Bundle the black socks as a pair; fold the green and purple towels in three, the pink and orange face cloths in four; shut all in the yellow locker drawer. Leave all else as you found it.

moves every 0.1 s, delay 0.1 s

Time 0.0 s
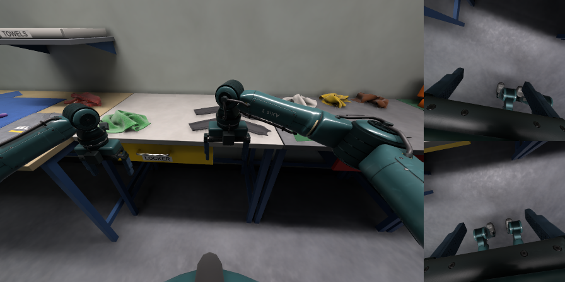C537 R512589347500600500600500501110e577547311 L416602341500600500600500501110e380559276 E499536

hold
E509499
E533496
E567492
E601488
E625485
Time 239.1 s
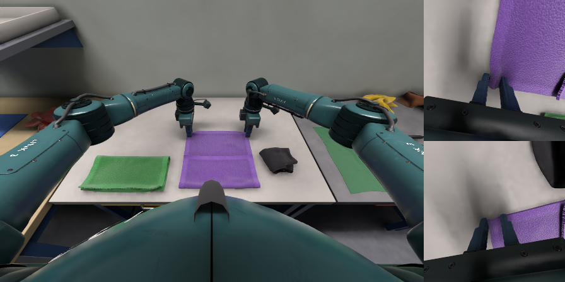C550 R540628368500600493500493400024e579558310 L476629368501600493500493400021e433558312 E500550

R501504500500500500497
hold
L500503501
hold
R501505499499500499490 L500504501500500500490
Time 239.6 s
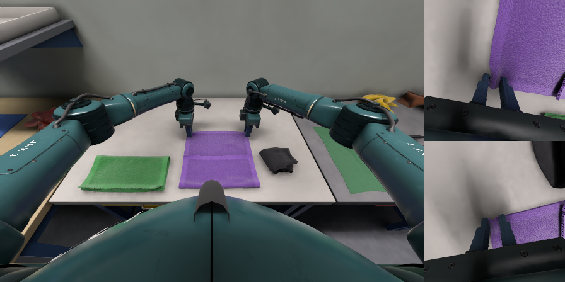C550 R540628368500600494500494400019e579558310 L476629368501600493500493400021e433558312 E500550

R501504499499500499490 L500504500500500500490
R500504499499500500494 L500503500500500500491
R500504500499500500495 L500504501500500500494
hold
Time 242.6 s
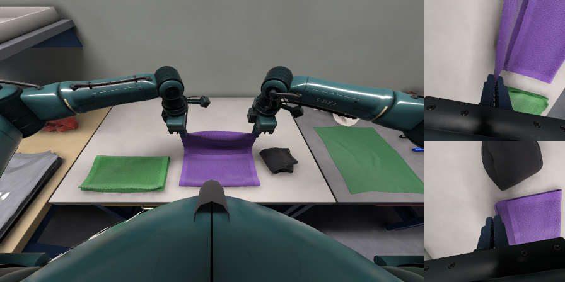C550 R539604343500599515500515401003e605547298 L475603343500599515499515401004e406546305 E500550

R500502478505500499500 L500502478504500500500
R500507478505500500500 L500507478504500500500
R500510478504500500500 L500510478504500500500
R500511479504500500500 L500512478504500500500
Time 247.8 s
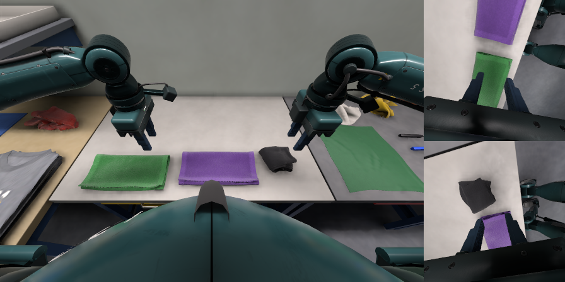C551 R557584319500600500500500400040e622538282 L458584319500600501499501400040e388537292 E500550

B454485499
B446483499
B440481500
B437480499
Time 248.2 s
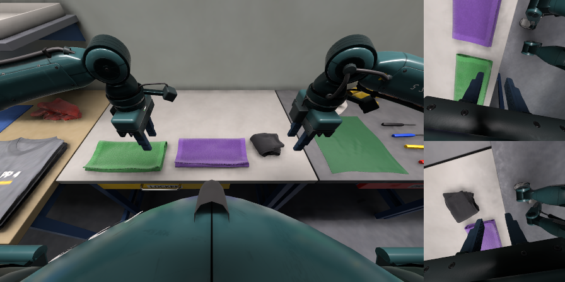C551 R557584319500600500500500400040e621538284 L458584319500600501499501400040e387537295 E500550

B436479499
B437480499
B441481499
L499500501499500500500 B446483499
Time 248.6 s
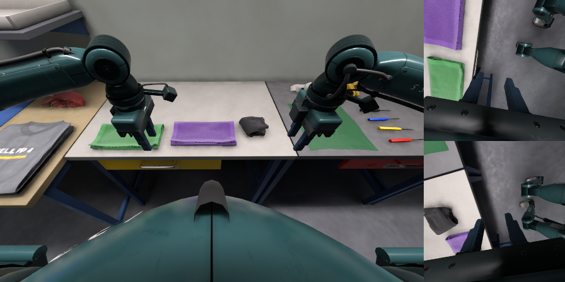C550 R557583319500600500500500400040e621539284 L458583319500600501499501400040e387537295 E500550

B454485499
B465489500
B476492500
B488496500
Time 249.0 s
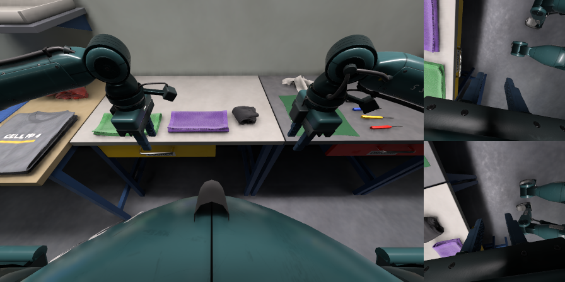C550 R557583319500600501500501400040e622539283 L457583319500600500499500400040e387537293 E500550

hold
hold
L500501501
hold
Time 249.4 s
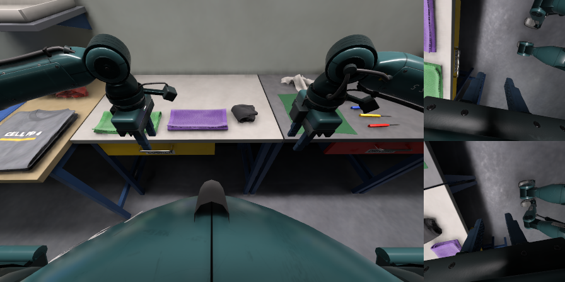C551 R557584319500600500500500400040e622538281 L458583319500600500499500400040e388537291 E500550

hold
hold
L494513502506500500503
L489526503513500500504
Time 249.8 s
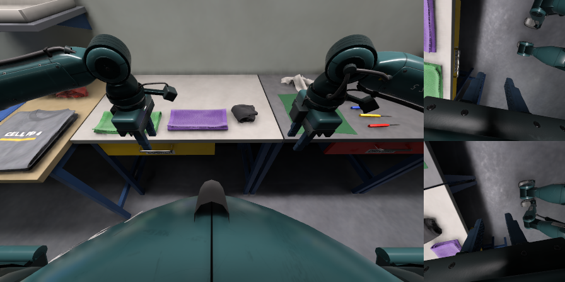C550 R557584319500600500500500400040e622539281 L458584319500600501499501400040e388537292 E500550

L485534504516499500500
L486533505517499500500
L486533506517499500500
L487532506516500500505
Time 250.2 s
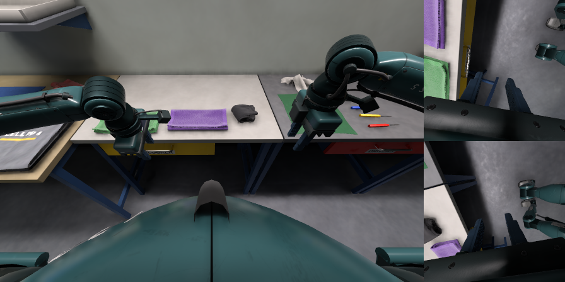C550 R557583319500600500500500400040e622539281 L452597321500597523500523403044e382542285 E500550

L487531507516500500500
L487531508517500500500
L486532508517500500500
L486531509516500500500
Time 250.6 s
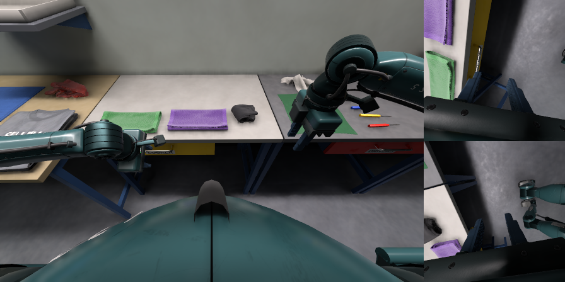C550 R557583319500600500500500400040e622539281 L446611324500589545500545411049e377549276 E500550

L487531512516500500500
L487531514517500500500
L487531517517500500500e500515492
L486532520517500500500e502515496
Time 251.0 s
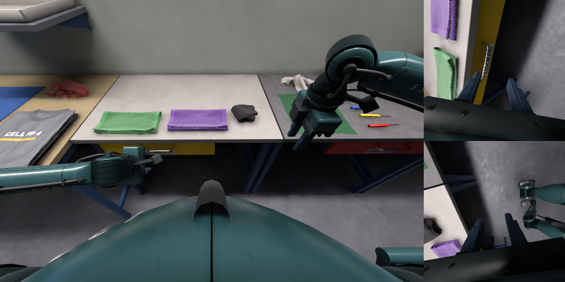C550 R557583319500600500500500400040e622539281 L441624329500577564500564423049e375556269 E500550

L486531523516500500500
L486531524516500500500
L486530525517500500500
L488529524516500500500
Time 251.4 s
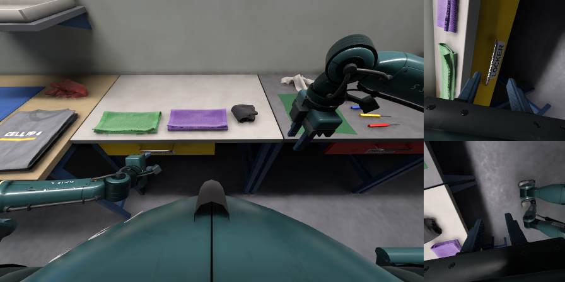C550 R557583319500600500500500400040e622538281 L435637338500560580500580440049e376563268 E500550

L492518515510500500500
L497506506
hold
L500499501
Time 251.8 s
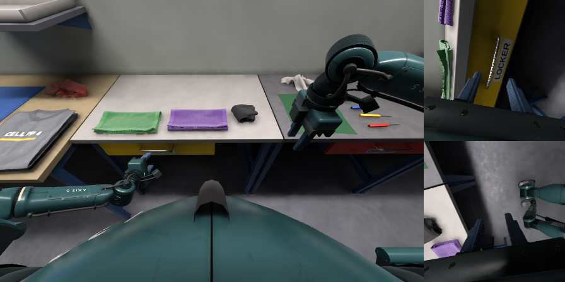C550 R557583319500600500500500400040e622538281 L432644343500550587501587450049e380570269 E500550

hold
hold
L500499501
L500499501
L500499501
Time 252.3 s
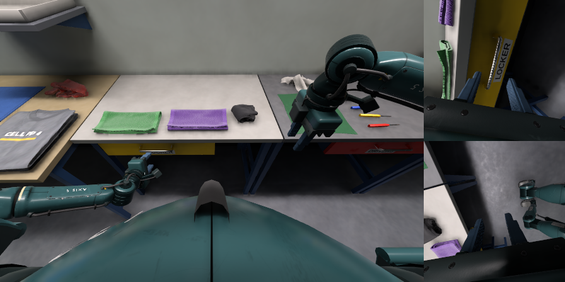C550 R557583319500600500500500400040e622539281 L432644343500550586500586450049e380570269 E500550

hold
hold
hold
L499504508500500500497
L497507516500500501494
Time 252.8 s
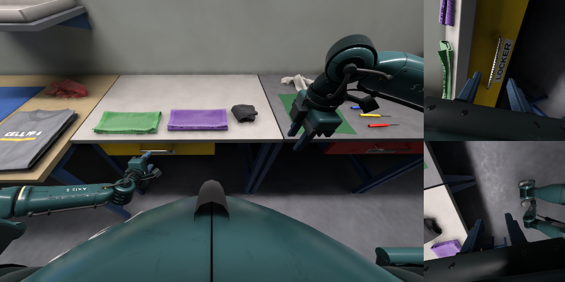C550 R557583319500600500500500400040e622539281 L433643344500550587500587450049e380570269 E500550

L497509521
L498510520500500500500
L498511520
L499511520e510504512
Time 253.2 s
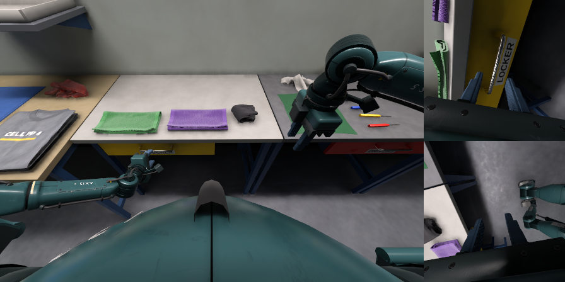C550 R557583319500600500500500400040e622538281 L431647351500550587500587450043e382572272 E500550

L499510519
L499510519500500500497
L500512519
L501511518
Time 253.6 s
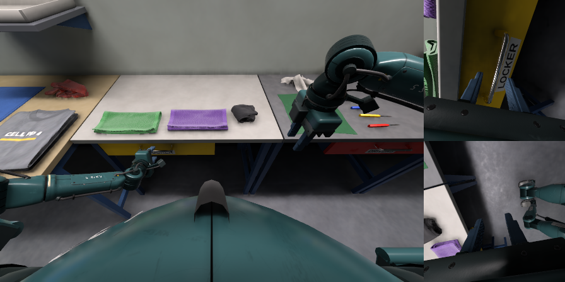C550 R557584319500600500500500400040e622539281 L431651359500550587500587450040e387574277 E500550

L501507511
hold
hold
hold
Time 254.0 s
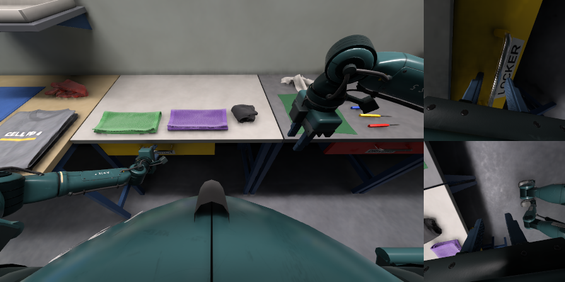C550 R557584319500600500500500400040e622539281 L431654364500550587500587450040e390576279 E500550

hold
hold
hold
L500501500
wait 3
L500500500500500500460
hold
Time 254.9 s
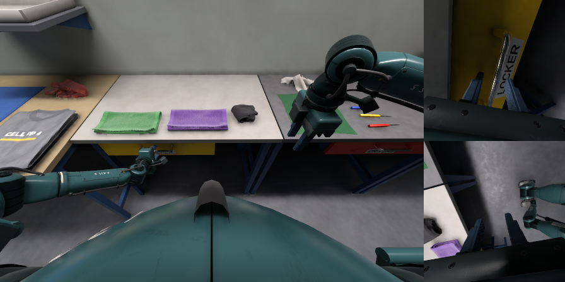C550 R557584319500600500500500400040e622539281 L431655364500550587500587450040e390577279 E500550

hold
hold
hold
hold
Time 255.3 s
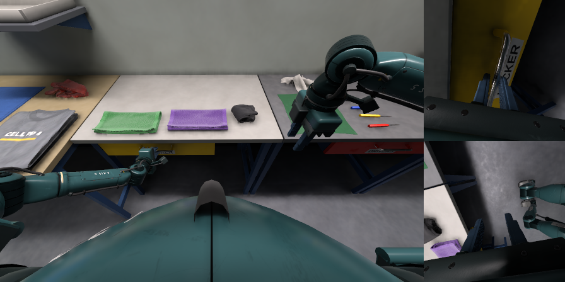C550 R557584319500600500500500400040e622539281 L431655364500550587500587450014e390577279 E500550

hold
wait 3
L500498499
L500498497
L500498495
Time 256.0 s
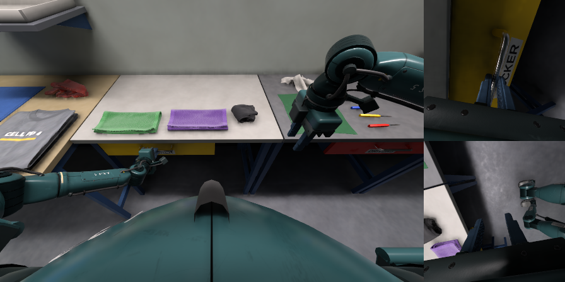C551 R557584319500600500500500400040e622539281 L431655363500550587500587450012e390577279 E500550

L500498492
L500498491
L500498490
L500498491
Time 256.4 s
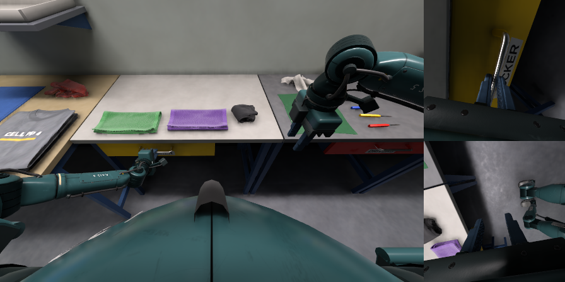C551 R557584319500600500500500400040e622539281 L431655361500550587500587450012e389577278 E500550

L500498492
L500498493
L500498493
L500498493
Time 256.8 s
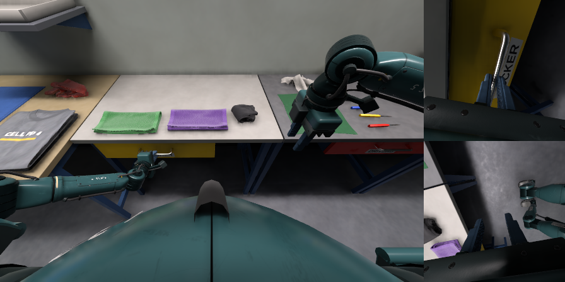C551 R557584319500600500500500400040e622539281 L431655359500550586500586450012e388576276 E500550

L500498493
L500498493
L500498493
L500498492
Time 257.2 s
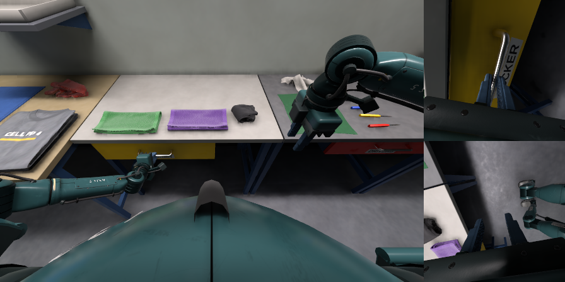C551 R557584319500600500500500400040e622539281 L431655356500550586500586450012e388576275 E500550

L500498492
L500498494
L500498496
hold
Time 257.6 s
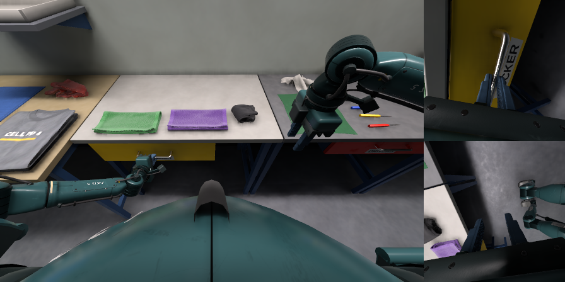C551 R557584319500600500500500400040e622539281 L431655354500550586500586450012e387576274 E500550

hold
hold
L500498496
L500498487
L500498478
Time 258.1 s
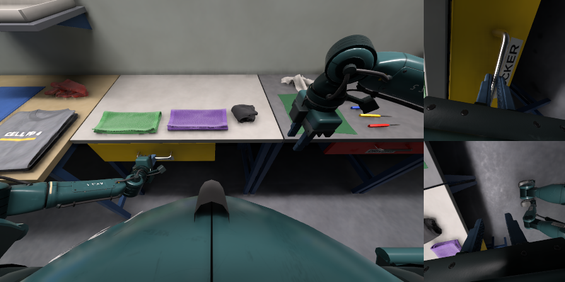C551 R557584319500600500500500400040e622539281 L431655353500550586500586450012e386576274 E500550

L500499474
L500499475
L500499476
L500499475
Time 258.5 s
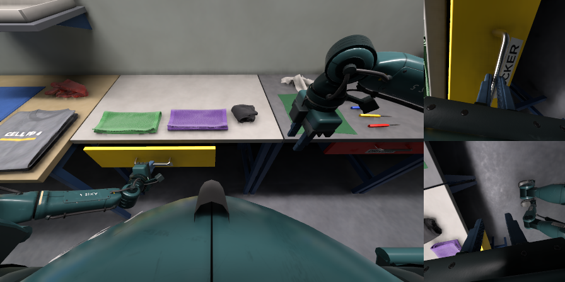C551 R557584319500600500500500400040e622539281 L431655343500550587500587450012e384576269 E500550

L500499475
L500499475
L500499476
L499499476
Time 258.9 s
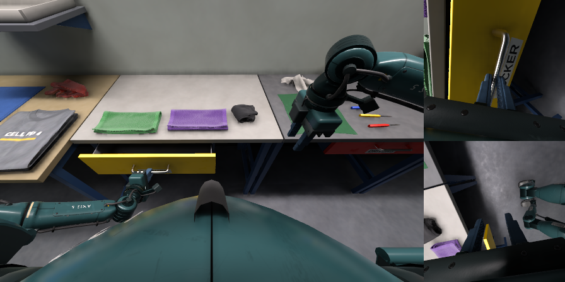C551 R557584319500600500500500400040e622539281 L431655333500550587500587450012e381576265 E500550

L499499475
L499499475
L499499475
L499499476
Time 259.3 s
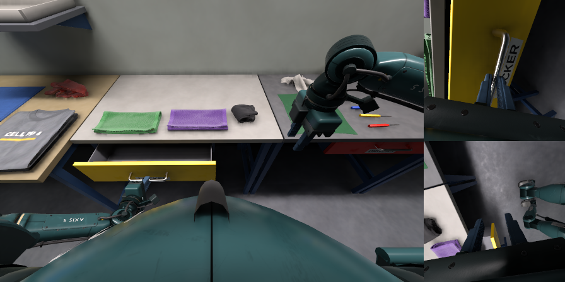C551 R557584319500600500500500400040e622539281 L432655323500550587500587450012e379576260 E500550

L499499475
L499499479
L499499487
hold
